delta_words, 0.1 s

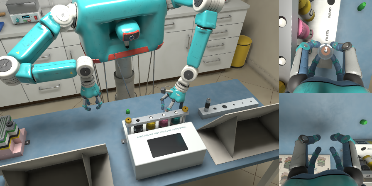R -231 708 744, 0 100 0, 86 0 -51, 38, tips 0 -26 123, 26 0 123, 0 26 123, -26 0 123. L 122 748 743, -40 90 -16, -85 -30 44, 39, tips 0 26 124, 26 0 123, 0 -26 123, -27 0 123. Base. Camera 838, -1 65 76, 100 2 0

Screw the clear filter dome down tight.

R right 0 open 1t500500500i500500500m500500500r500500500 L left 1 up 1 away 1 ccw 10 open 4t500503499i503500499m500498499r498500499 B500500500
